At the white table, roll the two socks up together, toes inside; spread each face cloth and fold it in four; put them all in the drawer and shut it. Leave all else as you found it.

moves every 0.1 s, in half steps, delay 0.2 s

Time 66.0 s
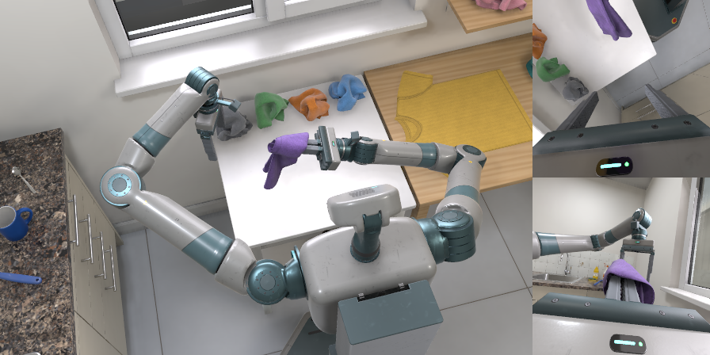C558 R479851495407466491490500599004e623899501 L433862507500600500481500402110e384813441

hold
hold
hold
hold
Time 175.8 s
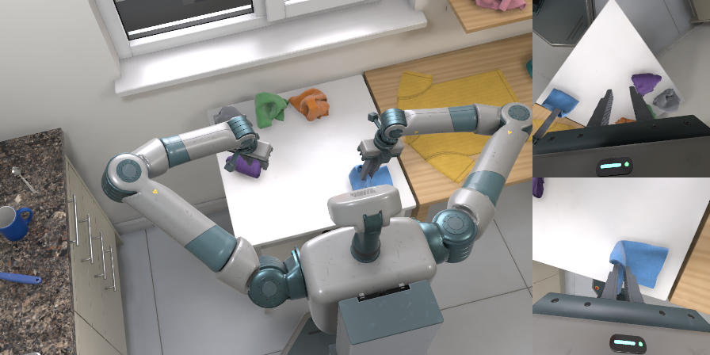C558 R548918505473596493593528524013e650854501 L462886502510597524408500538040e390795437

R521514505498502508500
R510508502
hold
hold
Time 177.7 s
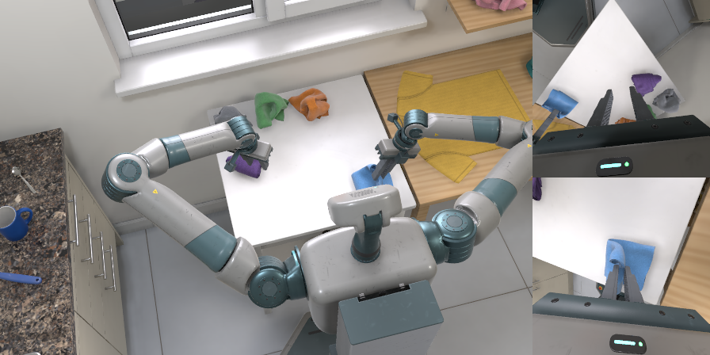C558 R557924507464593491590537523013e663858491 L462886502510597524408500538040e390795437

R526532502
R522530501
R516528500
R510520500
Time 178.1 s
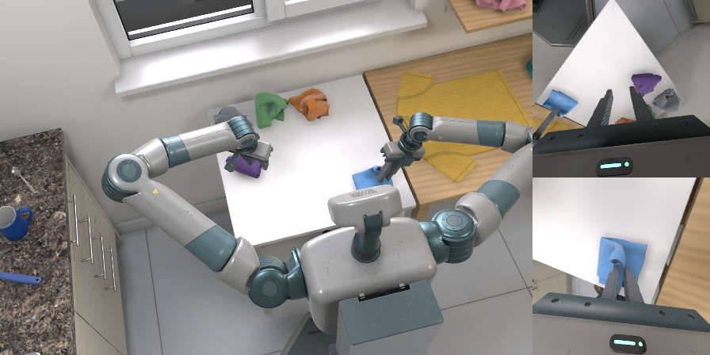C558 R561929508464593490590538523013e666859487 L462886502510597524408500538040e390795437

R506514499
hold
hold
hold
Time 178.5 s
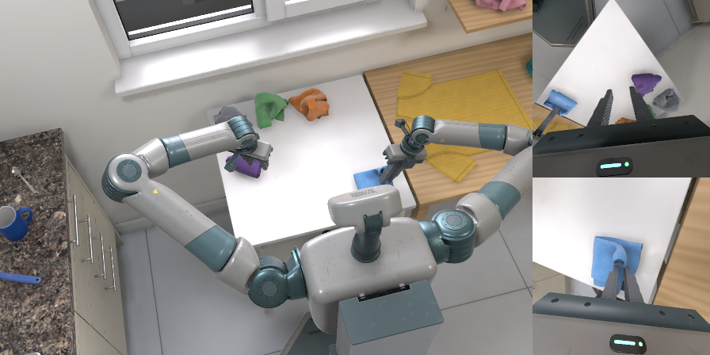C558 R563932508464593490590538523013e667861486 L462886502510597524408500538040e390795437

hold
R500498498500498500537
R502496498
R506492499
R510488500e505488497
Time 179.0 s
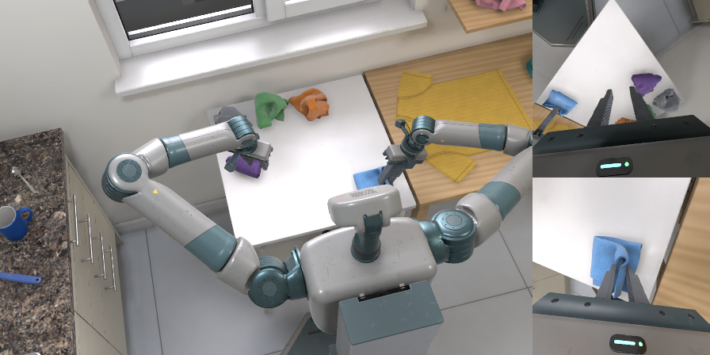C558 R563933508464593490590538523040e667861485 L462886502510597524408500538040e390795437

R510482500500500498500
R510478500501500496500
R508472502502500492500
R508468502502500492500
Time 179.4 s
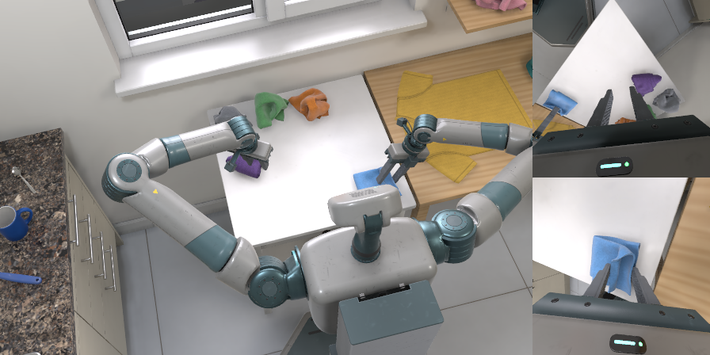C558 R565931508464593490590537523050e668860485 L462886502510597524408500538040e390795437

R508466502502500490500
R508466502502500492500
R506466501504500493500
R504466501504500493500
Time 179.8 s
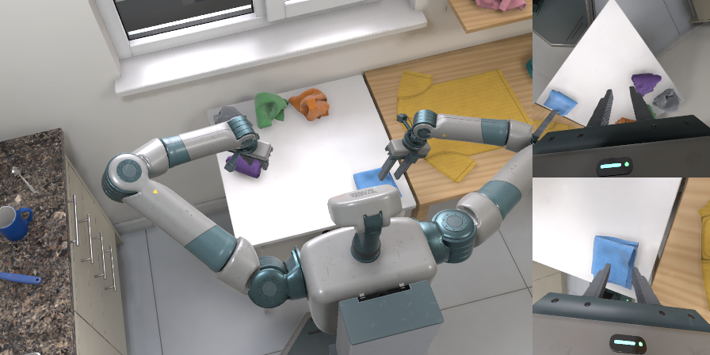C558 R566926509468594491591533524050e668857486 L462886502510597524408500538040e390795437

R502468500502500492500
R502470502502500492500
R502474502
R502478502501500496500
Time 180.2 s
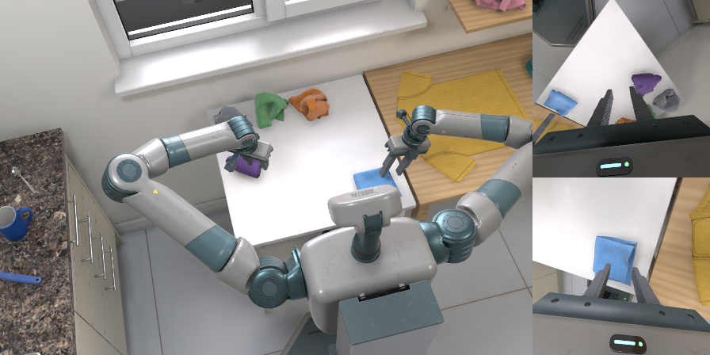C558 R567921509472596493593529524050e667855487 L462886502510597524408500538040e390795437

R500484500
R500488500500500498500
hold
hold
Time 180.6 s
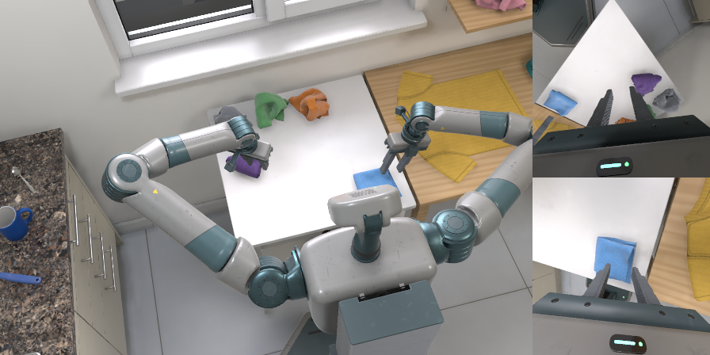C558 R567918510474596493593527524050e666853488 L462886502510597524408500538040e390795437

hold
R498496502502498498488
R496494509507496497500
R492490525513492497500
R489488541519488496500
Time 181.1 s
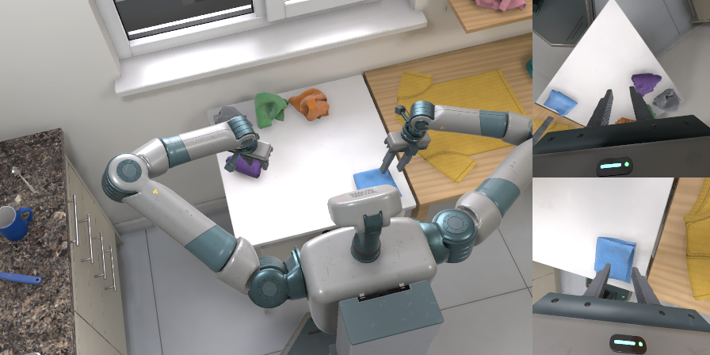C558 R567917510475597493593526524049e665853489 L462886502510597524408500538040e390795437

R482486560526484494500e471488528
R477484575534480493500
R472486586539476490500
R469488591541476491500
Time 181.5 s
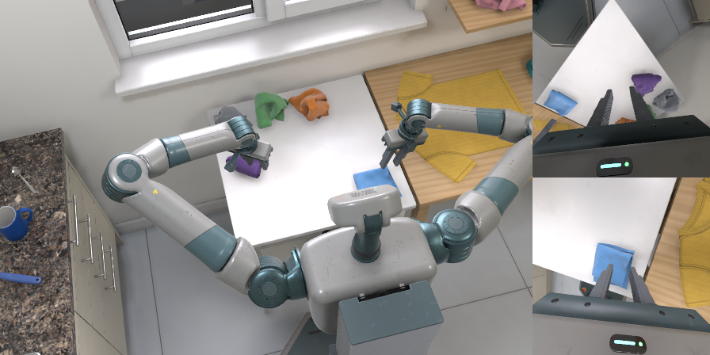C558 R566916516477597501592522532038e663852491 L462886502510597524408500538040e390795437

R466490595541476491500
R463492598540476495500
R459496601536472504500e478508517
R452500602532470513500e486518509
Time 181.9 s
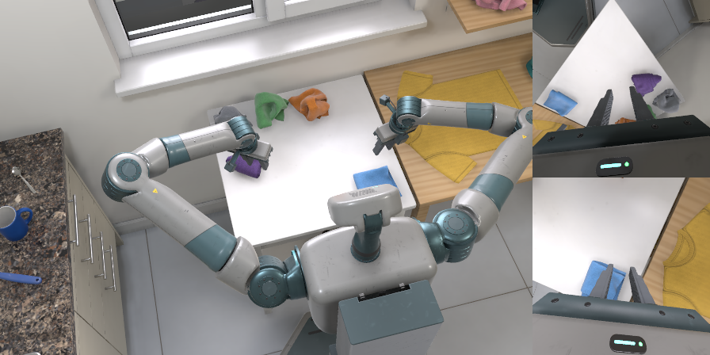C558 R561914530481596519588508547038e656851497 L462886502510597524408500538040e390795437

R444506602528468521500e493522505
R438514601527468525500
R434520602525468526500
R432524600525468524500
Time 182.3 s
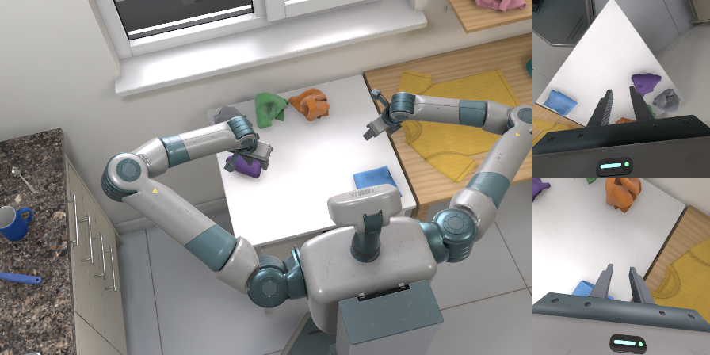C558 R554914547473591532579502562038e653853500 L462886502510597524408500538040e390795437

R431526597523470524500
R432530593523470524500
R438528582520476521500e461540518
R450524569518480519500e463532516
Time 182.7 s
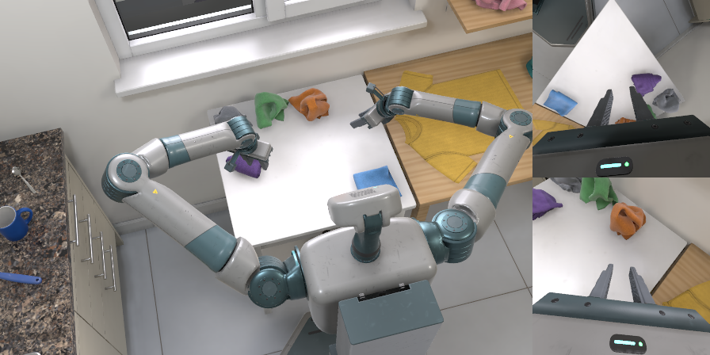C558 R543918564455582537566502575038e649859501 L462886502510597524408500538040e390795437

R465518547513486513500
R476512532
R488506516505496505500
hold
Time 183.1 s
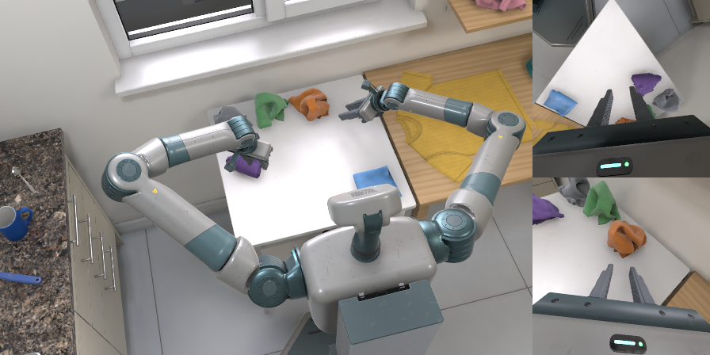C558 R534923576443573537555501583038e644864504 L462886502510597524408500538040e390795437

hold
hold
hold
R498498502500498500500
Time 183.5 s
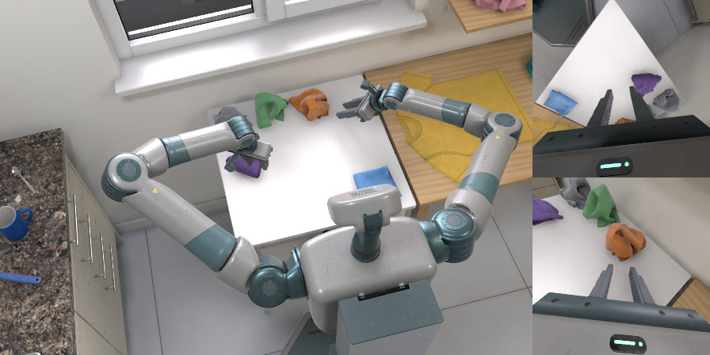C558 R532924578441571538554500584038e642866505 L462886502510597524408500538040e390795437

R497498505500496500500
R493498513500492500500
R489498520502488502500
R485500529502482502500
R481502537502478502500
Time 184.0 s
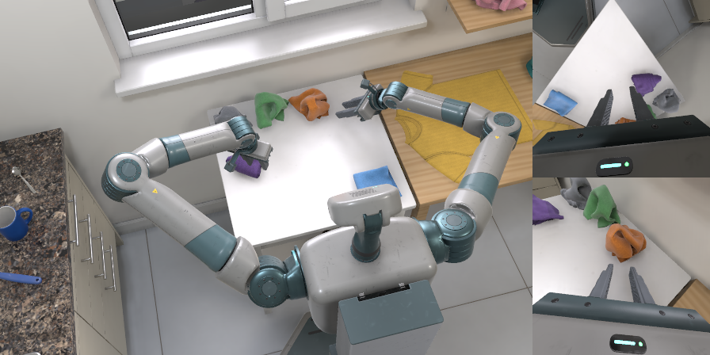C558 R532924579440571537552500585038e641866505 L462886502510597524408500538040e390795437

R477504540502474502500
R472506541501472504500
R469510536503470505500
R470512532503468505500
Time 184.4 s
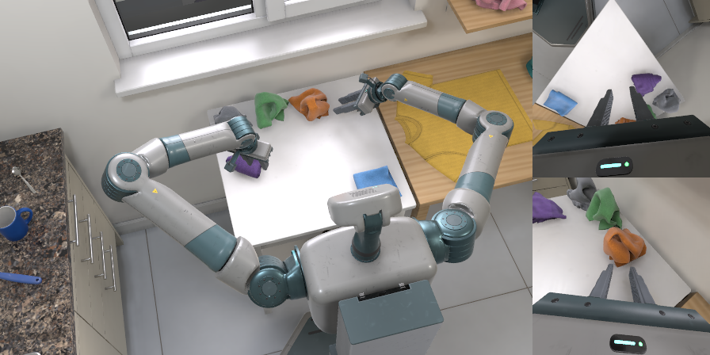C558 R529924585435570530542501591038e636867508 L462886502510597524408500538040e390795437

R470514526503470505500
R469518520503474505500
R466524515502482502500
R465528510
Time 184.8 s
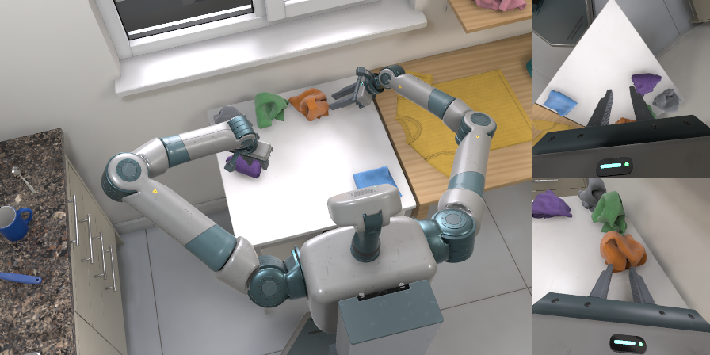C558 R524926591429568518526501597038e625873511 L462886502510597524408500538040e390795437

R468528505
R473526500
R482520498
R488512497
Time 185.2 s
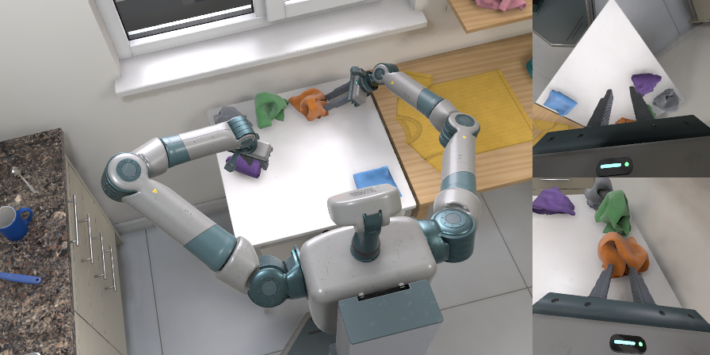C558 R519931593427567513518501598038e615876514 L462886502510597524408500538040e390795437

hold
hold
hold
R500500498500500500493
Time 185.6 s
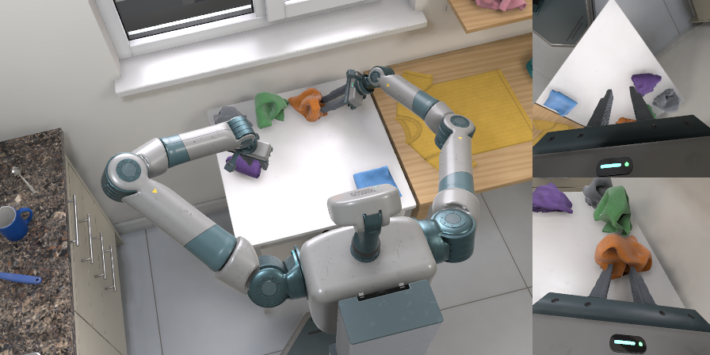C558 R516934593427567513518500598038e612877514 L462886502510597524408500538040e390795437

hold
R500498498500500500493
hold
R500498498502500500493
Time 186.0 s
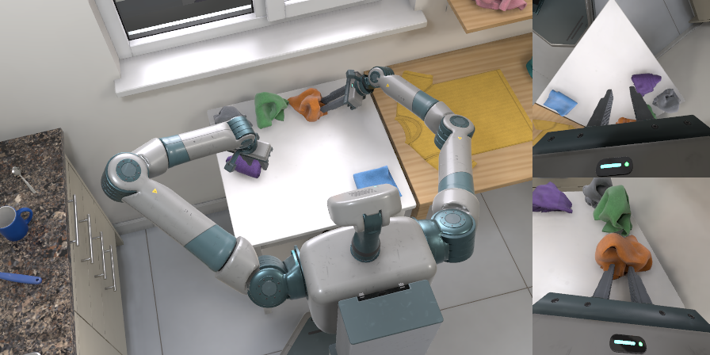C558 R516934593427567513518501598027e612878514 L462886502510597524408500538040e390795437

R500498498
R500498498500500500493
hold
R500498498500500500495
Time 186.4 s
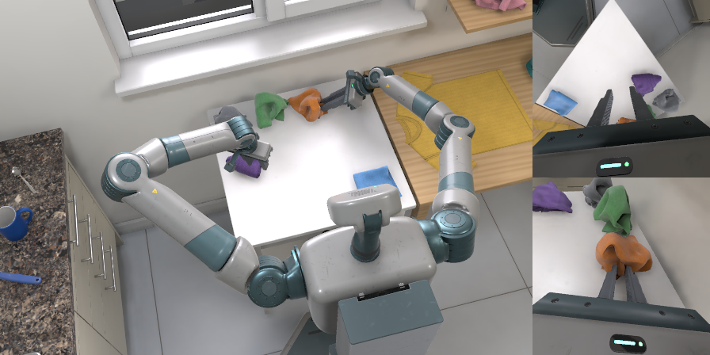C558 R516934593427567513518500598013e612878514 L462886502510597524408500538040e390795437

hold
R501498496500500500497
hold
hold
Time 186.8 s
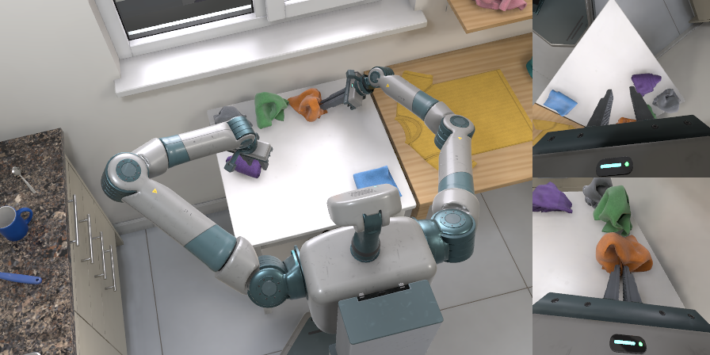C558 R516934593427567513518500598006e612878514 L462886502510597524408500538040e390795437

R500498498
R500498498500500500497
R500498498500500500504
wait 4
R504494493502502500500
R509488488500504498500
R521474478500506498500
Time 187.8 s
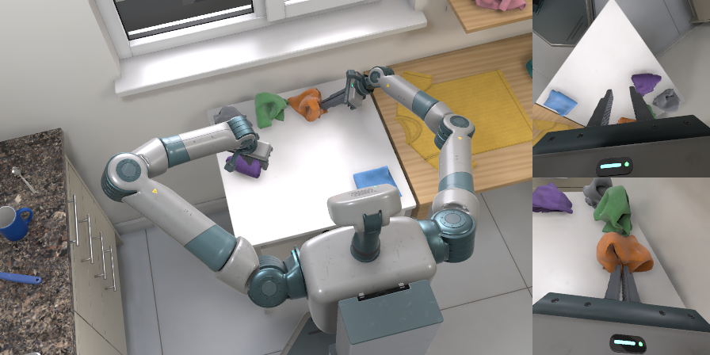C558 R516934593427567513518501598006e612878514 L462886502510597524408500538040e390795437

R532460468499508496500
R542444452499512496500
R547430439497514493500
R545418430497518493500
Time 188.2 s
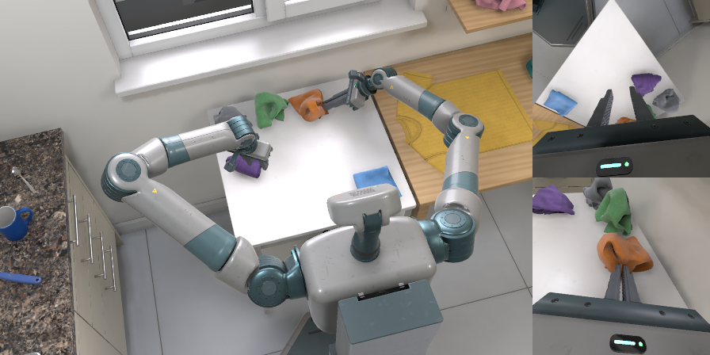C558 R519930590429568516522500598006e619876513 L462886502510597524408500538040e390795437

R537412426496522491500
R527410424494526488500e563418485
R519408424492528488500e545418490
R513406425492528488500e530416494
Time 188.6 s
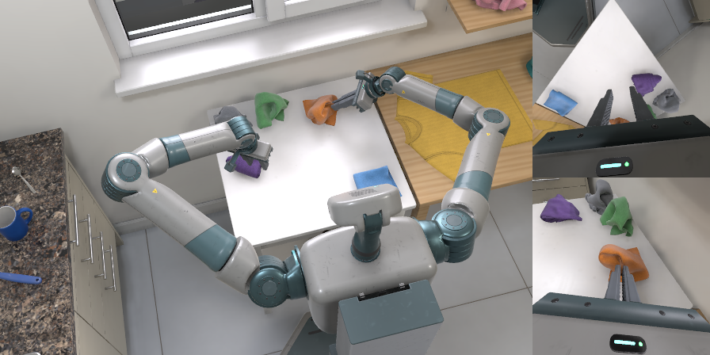C558 R526918579434572523532500595005e634866509 L462886502510597524408500538040e390795437

R509406426491530486500e517424498
R506406428491530486500e503426503
R503404431491532486500e495428505
R500402434491534486500e484424509
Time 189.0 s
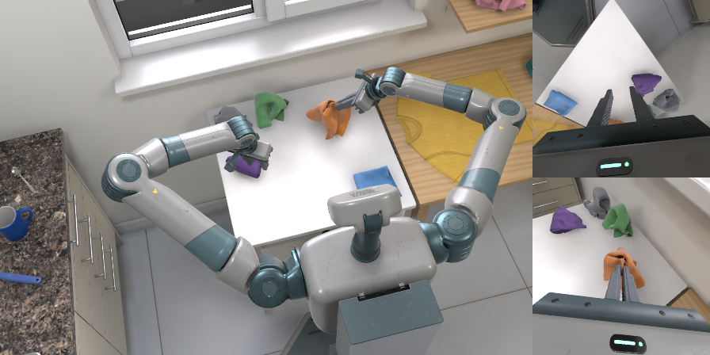C558 R528903567443577530547501588005e642852507 L462886502510597524408500538040e390795437

R498398438492536488500
R497398440491540488500
R496396444490544490500
R494396445490546490500
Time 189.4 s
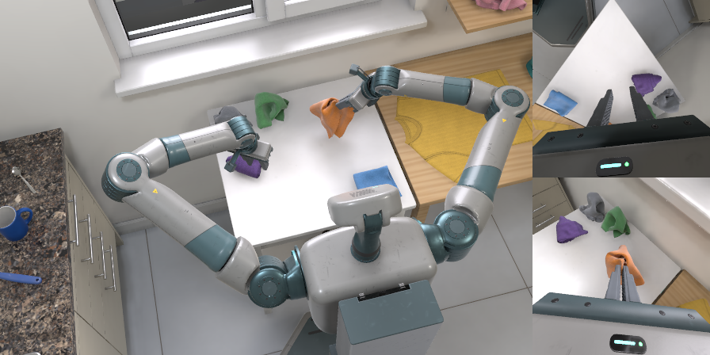C558 R528887557455582536563501577005e640840508 L462886502510597524408500538040e390795437

R491398449490546491500
R492406455490540491504e439414509
R492420463492534492500
R494442474495526495500
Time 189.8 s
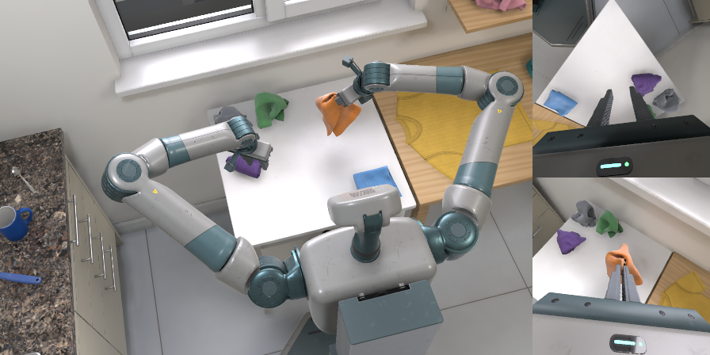C558 R527871548469586541581501559005e633827510 L462886502510597524408500538040e390795437

R496460483497518497500
R498478489
hold
hold
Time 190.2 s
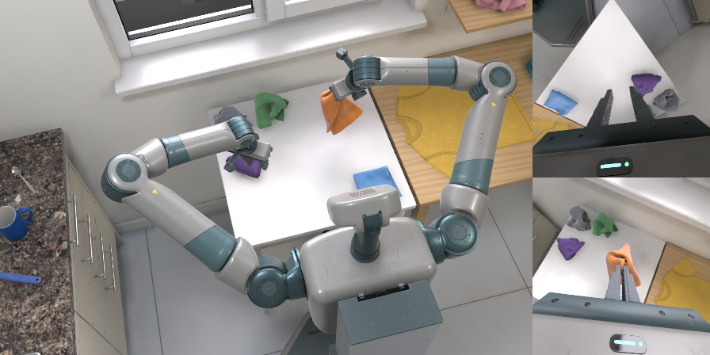C558 R526862545478588541588500547005e625816510 L462886502510597524408500538040e390795437

hold
hold
hold
hold
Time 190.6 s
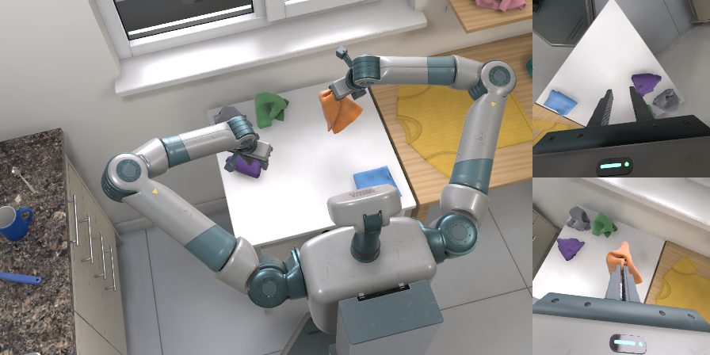C558 R526861544478588541589501546005e625815510 L462886502510597524408500538040e390795437

hold
hold
hold
hold
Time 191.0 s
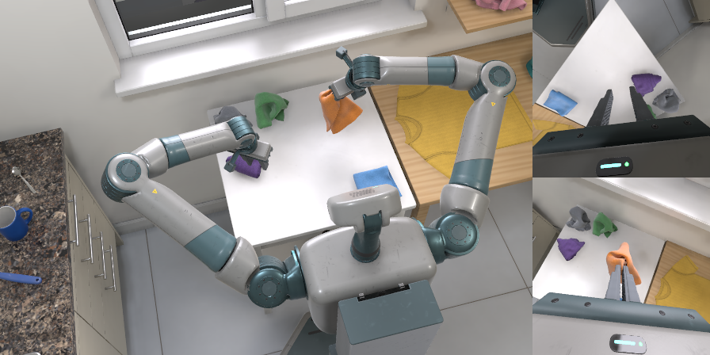C558 R526861544478588541589500546005e625815510 L462886502510597524408500538040e390795437

hold
hold
hold
hold
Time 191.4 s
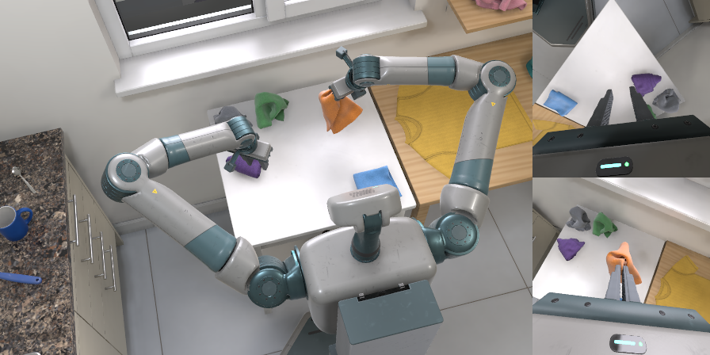C558 R526861544478588541589500546005e625815510 L462886502510597524408500538040e390795437

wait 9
R498498498498504500500 L502498498502500500505
R498496498498506500500 L504498501502502498500
R495496497494512501500 L505498505507504495500
R493494496491518502500 L508496510512508492500
R487492493487526503500 L511496515517510487500
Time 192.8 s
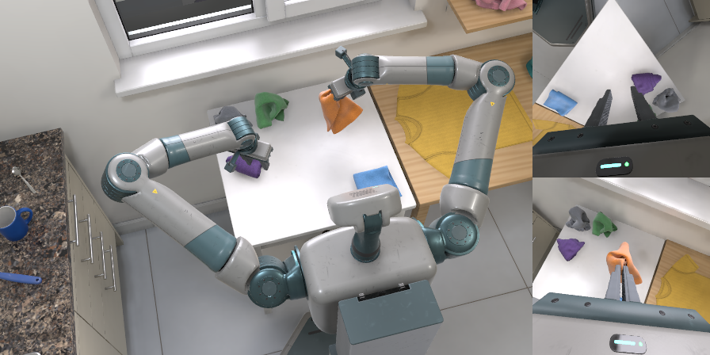C558 R526861544479589541589501545005e624815511 L462886502510596525408500539045e390795437

R483490492483532504500 L514496520520512486500
R481490492481536504500 L514496522522512484500
R481490492479538503500 L515494524524512483500
R481490492480538506500 L517494524524514483500
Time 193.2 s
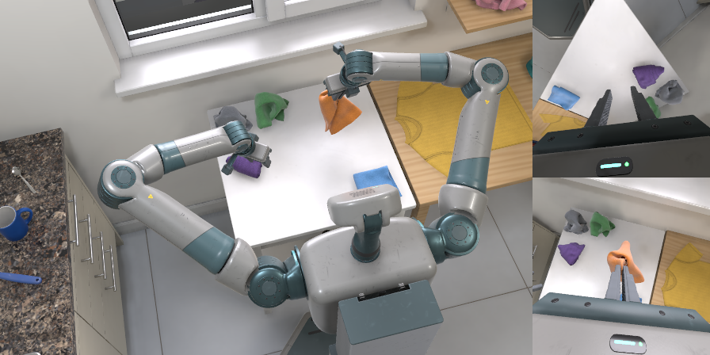C558 R524860543483591537595506531005e620814512 L464886505518593532410502544045e387799434

R481490492480538506500 L517492522524514483500
R479490491480538506500 L517494522524514483500
R481490492478538505500 L517492522526514483500e472540477
R479490491478538505500 L516492522525514481500
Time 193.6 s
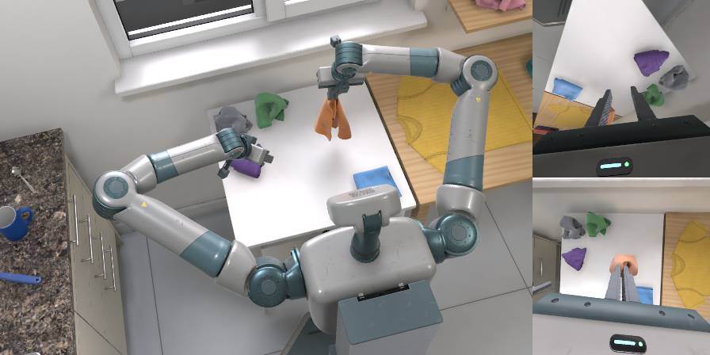C558 R520859543487595529599511510005e613812513 L466885509529586542414504551045e382805431

R479490491480538506500 L516492522524514483500
R479490491481538504500 L518492520524512483500
R479490491481538504500 L518492520524512483500
R479490491478536505500 L518492520524514483500
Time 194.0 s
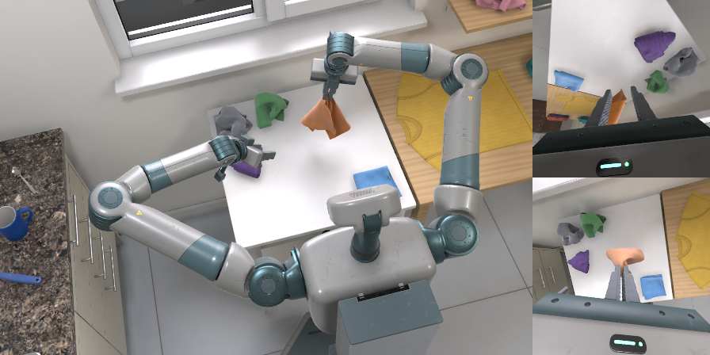C558 R517857541489597520598513487005e606810514 L468884513541576550419505558045e377812427

R479488491478538505500 L516492520524514483500
R479488491480538506500 L516490520526514483500
R479488491480538506500 L518490520526514483500
R479488491480538506500 L516490520524514483500
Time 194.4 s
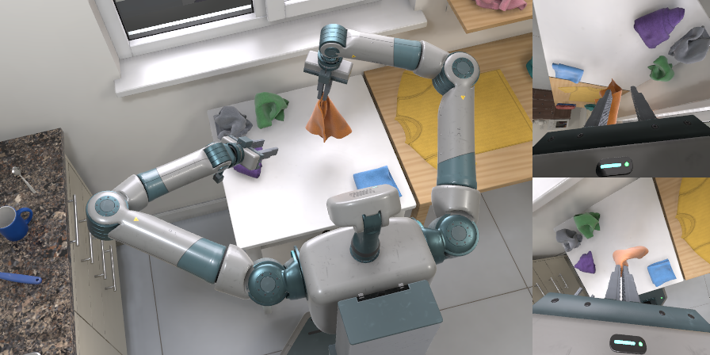C558 R513856540490599510593513465005e601810514 L471883516551565556424504565045e374819425

R479488491480536506500 L516490520524512483500
R481490492483532504500 L514492518522510484500
R485492493485528503500 L513492513520510486500
R489494495489520504500 L510494509514508491500
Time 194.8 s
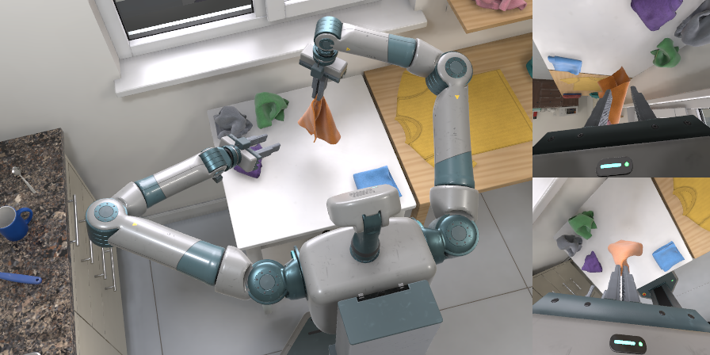C558 R509854539488599501583511445005e596809515 L473882520561551560429502571045e372825423

R495494497491514502500 L507494504510506494500
R498496498 L506496501
hold
L504498499
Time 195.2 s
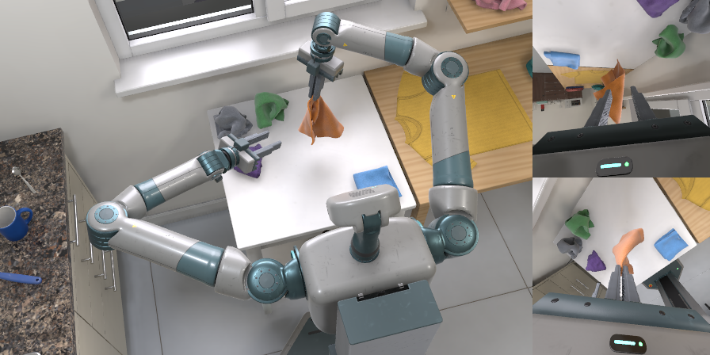C558 R507853539487599496576508435005e594809515 L474881522567543561432500574045e371829423

hold
hold
hold
hold
